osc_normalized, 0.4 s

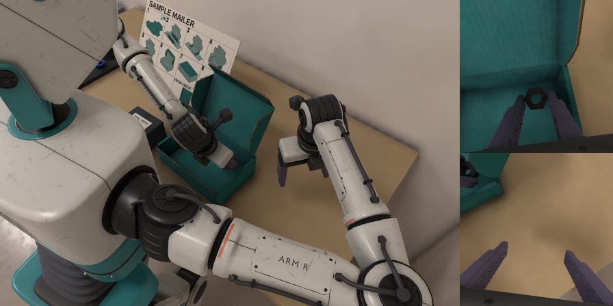R 382 -364 141, 18 0 -98, 63 -76 11, 100. L 382 -149 61, 46 -11 -88, -23 -97 0, 41. Base. Camera -92 -424 790, 54 31 -78, 49 -87 0

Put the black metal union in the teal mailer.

[0.000, 0.000, 0.000, 0.000, 0.000, 0.000, -0.56, -0.001, -0.004, -0.211, 0.000, 0.000, 0.000, 0.98, 0.000, 0.000, 0.000]
